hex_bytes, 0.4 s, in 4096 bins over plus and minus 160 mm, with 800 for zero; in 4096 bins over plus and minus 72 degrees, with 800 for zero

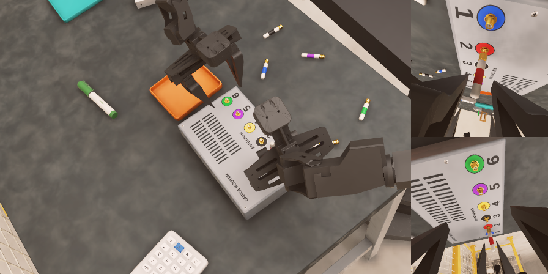R -112 802 523, 32 85 -42, 80 -1 60, 66. L -30 822 407, -31 71 63, -89 1 -46, 25. Camera 916, -16 87 47, 98 18 0

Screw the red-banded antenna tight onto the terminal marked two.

8008008008008008000217C27D88045817F253B9E6
